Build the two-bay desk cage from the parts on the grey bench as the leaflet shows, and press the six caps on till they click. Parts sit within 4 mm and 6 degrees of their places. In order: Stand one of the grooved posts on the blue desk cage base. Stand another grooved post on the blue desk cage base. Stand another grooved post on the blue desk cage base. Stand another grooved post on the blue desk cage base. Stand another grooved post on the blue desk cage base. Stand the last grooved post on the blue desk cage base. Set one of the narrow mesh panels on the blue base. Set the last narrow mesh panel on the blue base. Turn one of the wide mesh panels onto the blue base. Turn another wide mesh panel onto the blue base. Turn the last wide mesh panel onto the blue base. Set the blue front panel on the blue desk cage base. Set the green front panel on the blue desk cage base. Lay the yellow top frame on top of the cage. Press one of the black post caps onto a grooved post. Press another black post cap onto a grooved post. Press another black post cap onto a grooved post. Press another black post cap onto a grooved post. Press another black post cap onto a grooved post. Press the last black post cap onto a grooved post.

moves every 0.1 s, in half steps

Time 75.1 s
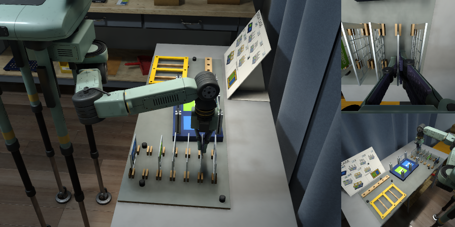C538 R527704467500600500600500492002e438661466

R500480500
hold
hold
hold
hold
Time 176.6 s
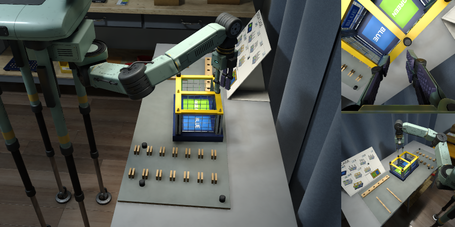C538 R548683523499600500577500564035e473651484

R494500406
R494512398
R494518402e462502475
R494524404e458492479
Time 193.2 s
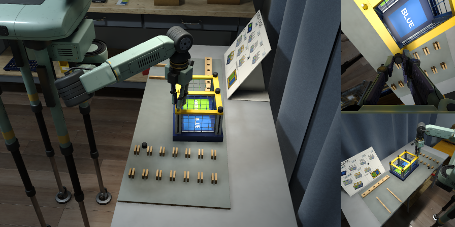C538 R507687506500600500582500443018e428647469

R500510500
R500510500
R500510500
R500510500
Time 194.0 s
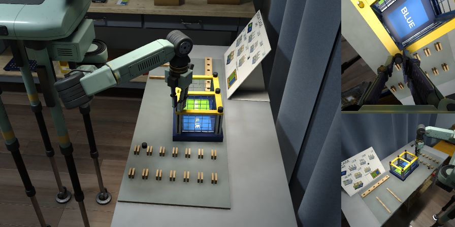C538 R507690506500600500582500443018e428649468

R500520500
R500524500
R502502500500500500500
hold
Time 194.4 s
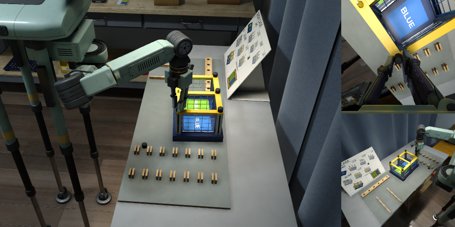C538 R507691506500600500582499443018e427649468

R500500500
hold
hold
hold
R500500500500500500517
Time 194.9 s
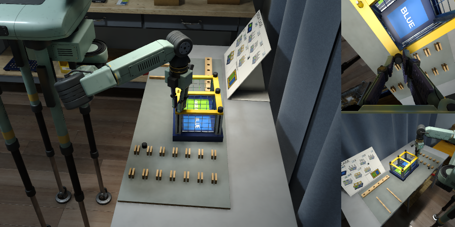C538 R507691506501600500582499443018e427649468

hold
hold
hold
hold
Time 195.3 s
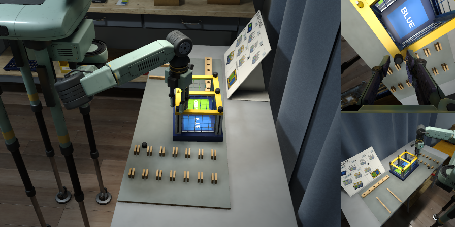C538 R507691506501600500582499443035e427649468

hold
hold
R500490500500498502500
R498474500
R492460497500488500500
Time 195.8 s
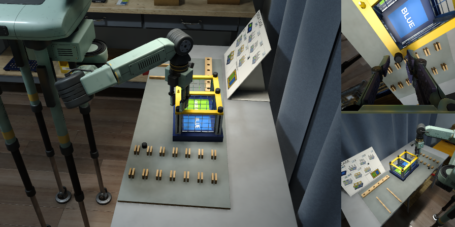C538 R507689506500600500582500443035e428648468

R483450493500472500500
R477460490500456500500
R473484488500446500500e483518491
R469504489500440500500e468508497
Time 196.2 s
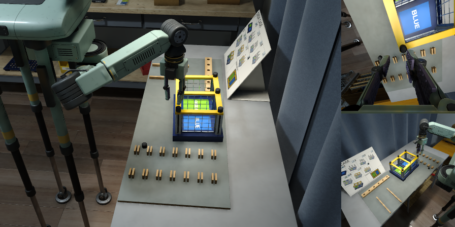C538 R502680504501600500596499471035e425649468

R469512489498440500500e464506497
R467520489498440500500e462506499
R469526487500442502500e454500502
R469530487500440502500e458510499
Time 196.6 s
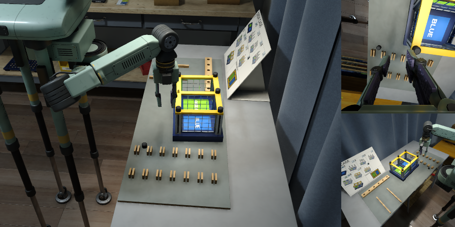C538 R495684501501600499599500516035e416650468

R469532489500440500500e458512500
R467536487500440500500e460520499
R467538487500440502500e456516502
R469538489500440502500e456508506
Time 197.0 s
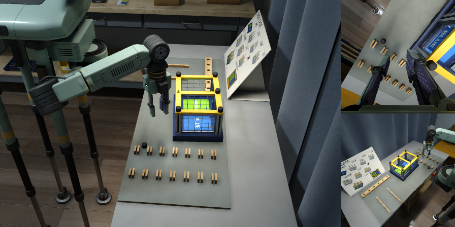C538 R488692498501600500581500558035e406654467

R469540487500440500500e452508508
R469544487500440500500e458526501
R469546487500440500500e460528503
R469554489500440500500e458528505
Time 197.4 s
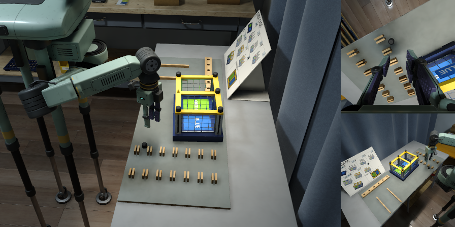C538 R481702496501600500546500589035e397658468

R467562489500442502500e462544501
R473564490500452502500e474552498
R483560493500464500500
R492546497500480500500
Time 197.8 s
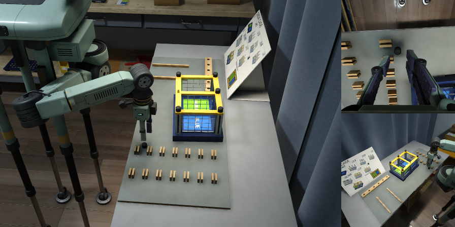C538 R476714494500600500514500599035e390669468

R496532498500492500500
R498516498
hold
R500500500
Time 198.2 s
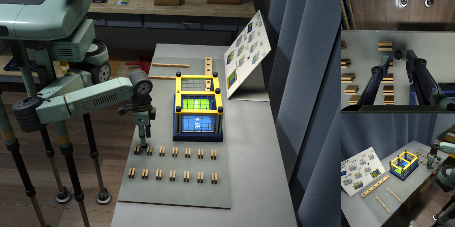C538 R475720493500600501508499600035e389672468

hold
hold
R500510500
R500522502498502500500
R500526502
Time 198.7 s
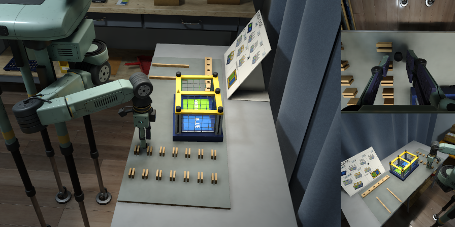C538 R475722493500600500509500600035e389673468

R500518500500500500473
R500512500
R500506500
hold
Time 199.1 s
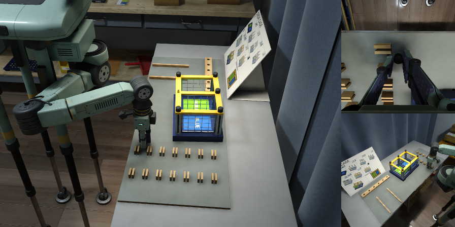C538 R475725494500600500509500600019e389674468

hold
R500498500
R500490500
R500478500
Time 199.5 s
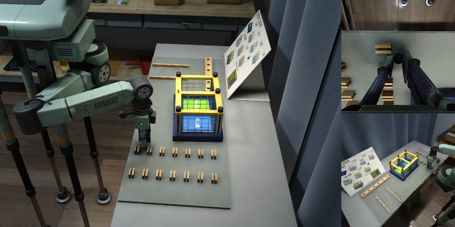C538 R475724494500600500509500600018e389674468

R500472500
R500474500
R500484500
hold
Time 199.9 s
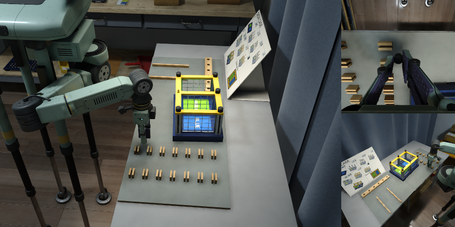C538 R475719493500600500509500600018e389671468

hold
R502486500
R502468504500502500500
R509448513500506500500
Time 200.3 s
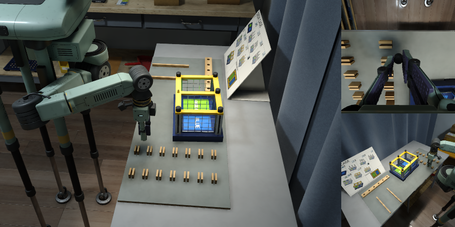C538 R476714494500600500510500600018e390669468

R518432523500512500500
R529428536500520500500
R538432549500526500500e556426503
R547438560500532500500e565418509
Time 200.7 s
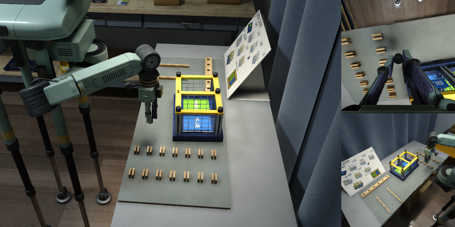C538 R483699503500600499526501596018e399656468

R552446566502536500500e573428510
R554456568502536500500e585458503
R554462570502538500500e596480498
R556464574502540498500e608498497
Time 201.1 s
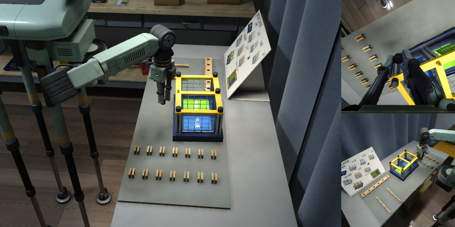C538 R495689519499600500553501585018e418645470

R556468574500538498500e607496505
R551476564500534500500e595494512
R547482558502532500500e580488519
R536494545502526498500e552482520
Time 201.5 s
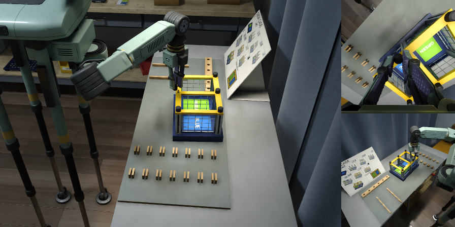C538 R506684532499600500572501569018e440643472

R525506532500518498500
R513512517
R504514506500502500500
hold
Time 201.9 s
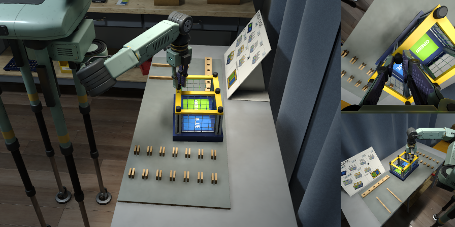C538 R508686536500600500576501564018e444641474

hold
hold
R498502500
R498506498502500500500
R500508498
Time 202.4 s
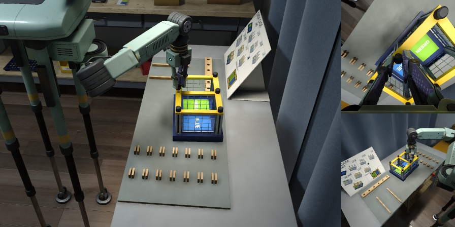C538 R508687536500600500576500564018e444642474

R500510500
R500510500
R500510500
R500510500
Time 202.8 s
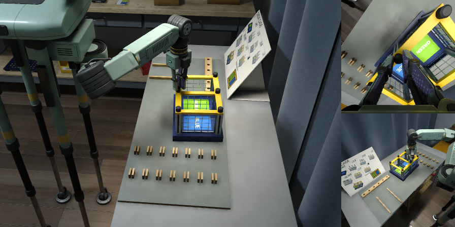C538 R508689536500600501576500565018e444643473

R500512500
R500512500
R500510500
R500514500
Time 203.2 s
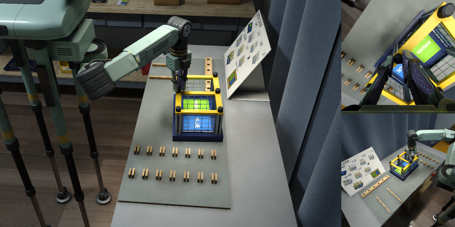C538 R508690536500600501577500564018e444643473

R500520500
R500522500500500502500
R502502500500500500500
R500500500500500502500
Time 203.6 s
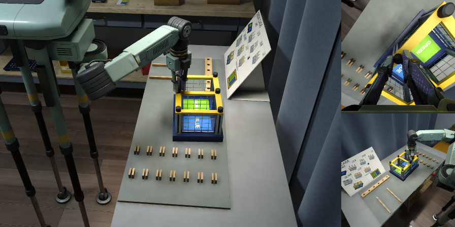C538 R508691536500600501577499564018e444644473

hold
hold
hold
hold
R500500500500500500517
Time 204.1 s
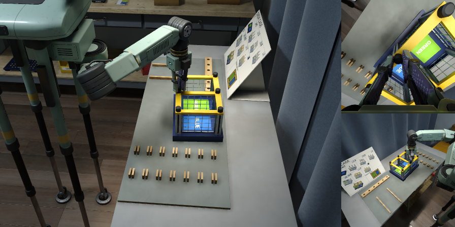C538 R508691536500600501577500564018e444644473

R498500500
hold
hold
hold
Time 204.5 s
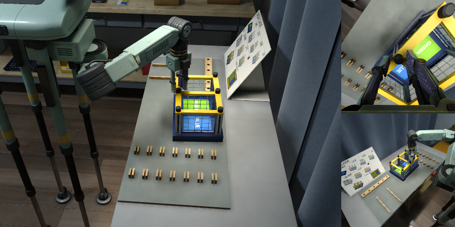C538 R508691536500600501577500564034e444644473

hold
hold
R500490500
R500476500
R500466500
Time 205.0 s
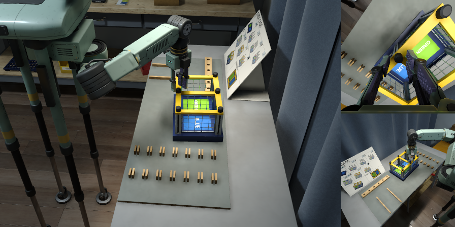C538 R508689536500600501577500564035e444643473

R498460498500500502537
R484456499
R468454501e484492499
R452452502e487510491
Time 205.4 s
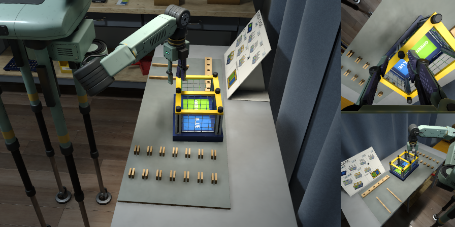C538 R505680536499600501577500564042e442640474

R444456503e481510490
R446464500
R454472500
R468486501
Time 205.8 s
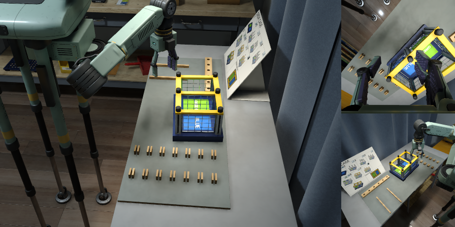C538 R493670536500600501577500564072e437641472

R482500501
hold
R498502500
hold
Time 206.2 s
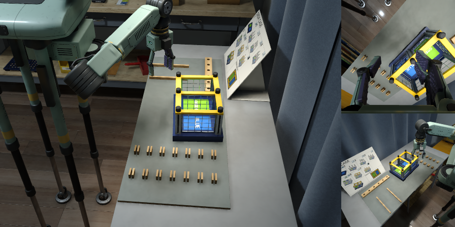C538 R490670536499600501577500564072e435641472

hold
hold
hold
hold
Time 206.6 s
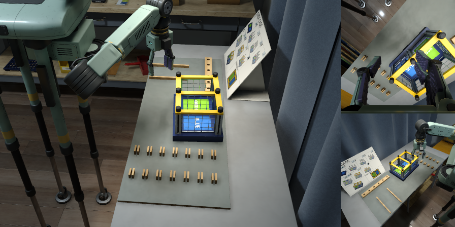C538 R490670536499600501577500564072e435641472

hold
hold
hold
hold
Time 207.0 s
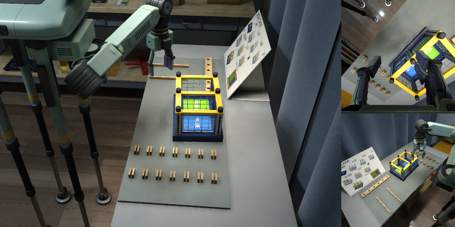C538 R490670536499600501577500564072e435641472

done
